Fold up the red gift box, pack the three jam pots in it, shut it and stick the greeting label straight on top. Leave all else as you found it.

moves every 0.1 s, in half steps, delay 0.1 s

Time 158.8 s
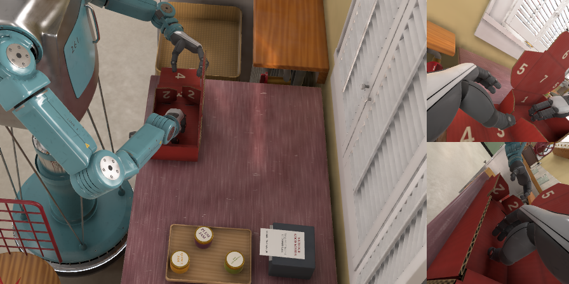C554 R495857517518598506522490597024t512529623i521569625m504568625e453782433 L501842571490526404401500511060t515491624i521416625m504416625e418803619

Rt506493502 L490518486500494500500t500503500i500497500m500497500
Rt507492502 L468542464501486502500t500501500i500499500m500499500
Rt507491503 L464546442501486502500t500504500i500496500m500495500
Rt507491503 L479528431
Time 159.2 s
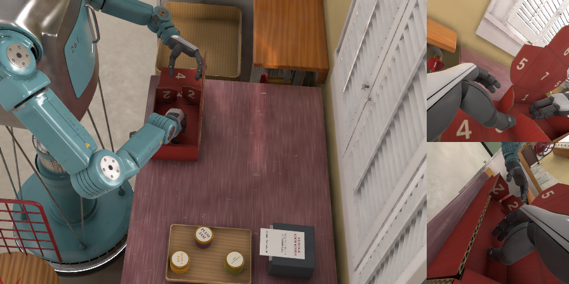C554 R496857518519598506522490597024t513529623i521569625m504568625e453782433 L499847567494526404400500506064t515493625i521414625m504414625e414805615

Rt508490503 L495510426
Rt508489502 L499504427500500500500
Rt508489502 L501502427i500499500
Rt508489502 L500500425e502506479
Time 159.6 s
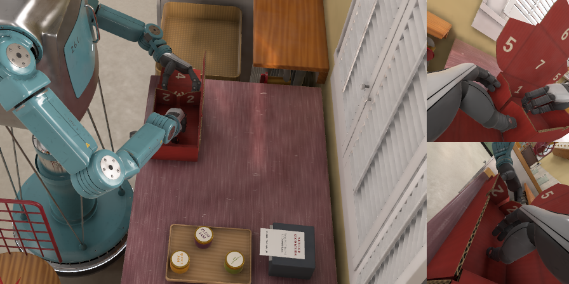C554 R496857518519598506522490597025t514528624i521569625m504568625e453782433 L496850551497526403400500503070t515496624i521411625m504410625e410807604

L500500444e503504489
Rt509488502 Lt501501500
L503498522
L504494570t501502500m501499501
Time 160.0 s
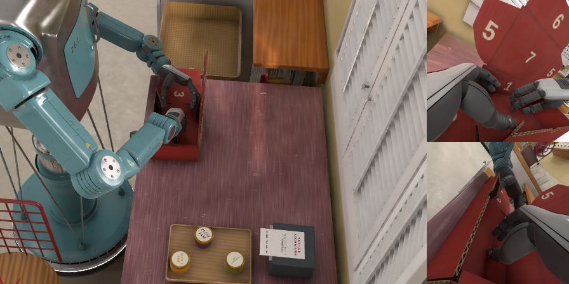C554 R496857518519598506522490597026t514528624i521569625m504568625e453782433 L495850542497526403400500503070t515495625i521410625m504411625e411808604

Rt509487502 L505492601501502498500
Rt510487502 L505490605505506494500t500501500m501500500
Rt510486502 L505486593515518487500t500494500i500506500m500507500
L504480576526532475500t499489500i500511500m500512500
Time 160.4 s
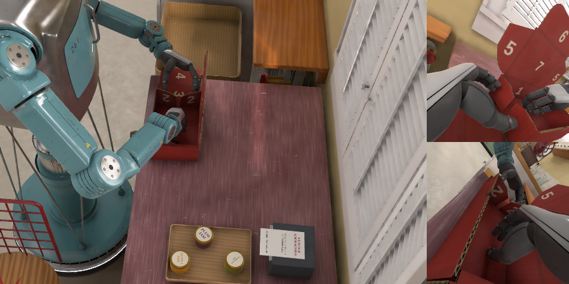C554 R496857518519598506522490597026t514527624i521569625m504568625e453782433 L496848562495529404400503506071t516497625i521410625m505410626e412805615

L506478561535542464500t499489500i500512500m499512500
L505478551541548456500t500490500i500512500m500512500
Rt510486501 L504480547541550450500t500490500i500512500m500513500
Rt510485501 L501488544538548445500t500490500i500511500m500506500e535474542
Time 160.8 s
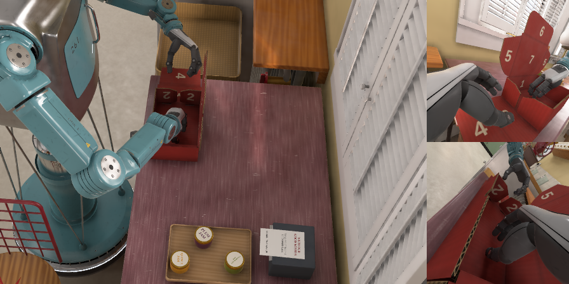C554 R496856518519598506522490597027t515527624i521569625m504568625e453782433 L496845575479556420411523539044t515484625i521425626m504425626e421799626

L500498542530544439500t500490500i500506500m500506500
Rt510485502 L499506540522540435500t501494499i500506499m500504499
L498516540517538430500t502480494i499515496m500510497
L497522539512538428500t500499500i500501500m500501500
